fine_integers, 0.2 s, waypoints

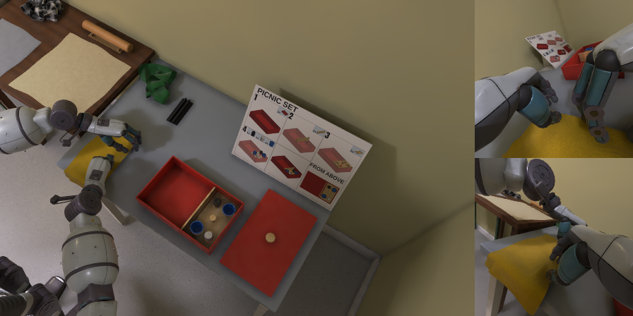R 548 -110 29, 26 30 -92, 89 29 34, 25, tips 22 35 154, 30 80 155, 6 81 154. L 677 -124 29, 7 -39 -92, -63 70 -34, 24, tips 21 -36 153, 30 -80 154, 6 -80 155. Base. Camera 328 -810 1287, 38 23 -90, 55 -84 1
54818,-11014,2936,17348,24957,6200,2500,2156,3510,15359,2988,8034,15477,581,8065,15449,67700,-12353,2883,10202,-28317,6062,2421,2142,-3565,15342,2985,-8021,15442,589,-8032,15458,0,0,0

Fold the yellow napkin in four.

54785,-10047,2906,17351,24959,6188,2471,2151,3544,15351,2998,8098,15510,589,8095,15524,67620,-11860,2790,10202,-28319,6053,2466,2126,-3487,15360,2982,-8015,15443,587,-8027,15461,-11,-16,-3
